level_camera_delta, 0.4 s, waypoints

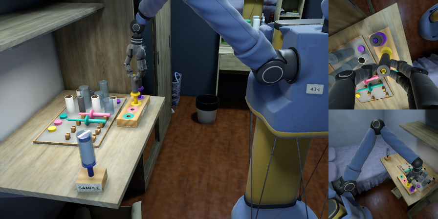R -175 582 1465, -13 99 -5, 81 8 -58, 26, tips 0 -26 176, 15 23 178, -15 24 178. Base. Camera 1658, -1 48 88, 100 2 0

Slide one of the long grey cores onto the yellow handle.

R494459501505471498519t500488500i500515500m500514500 B500500500
